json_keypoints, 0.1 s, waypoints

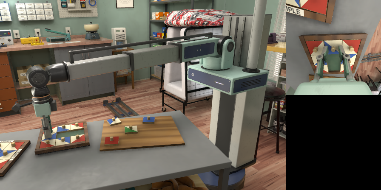R 1001 72 40, 0 0 -100, -19 -98 0, 31. Base. Camera 1031 948 475, -44 -83 -34, -88 47 -3
{"arm": {"points": [1001.6, 71.8, 159.5, 1006.3, 97.1, 39.6, 996.5, 46.9, 39.5]}, "base": [0.0, 0.0, 0.000]}

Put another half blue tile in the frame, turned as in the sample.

{"arm": {"points": [1001.0, 72.1, 170.0, 1006.0, 99.2, 50.0, 995.4, 45.1, 50.0]}, "base": [0.0, 0.6, 0.000]}
